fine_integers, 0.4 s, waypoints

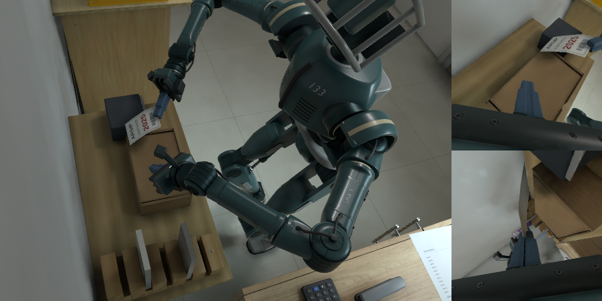R 502 -86 158, 53 81 -26, -43 0 -90, 0. L 553 86 152, 36 -61 -70, -87 -49 -1, 0. Base. Camera 667 561 1036, -30 -46 -84, -93 32 16
50183,-8577,15777,-16303,8365,-1450,15,55260,8636,15185,22390,-13127,9392,0,0,0,0

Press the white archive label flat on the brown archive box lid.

49092,631,14466,-16225,8558,-1559,0,55345,8331,14851,22387,-13123,9372,0,3,-2,0
